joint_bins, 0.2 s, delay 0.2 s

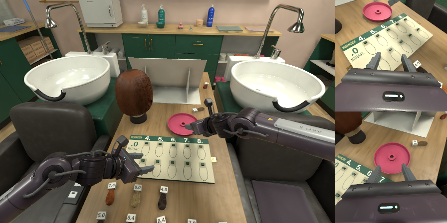R joints 87 35 -105 90 -25 -17 -78, 664 -31 85, 63 43 -64, 56 -83 0, 60. L joints -7 53 -7 131 -48 -27 -116, 453 142 71, 58 -50 -64, -65 -76 0, 60. Torso joints 667. Base. Head 8 40. Camera 140 13 588, 76 11 -64, 14 -99 0

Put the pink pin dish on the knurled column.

125 121 128 117 131 131 126 138 128 128 128 128 128 128 128 138 128 128 128 128 128 128
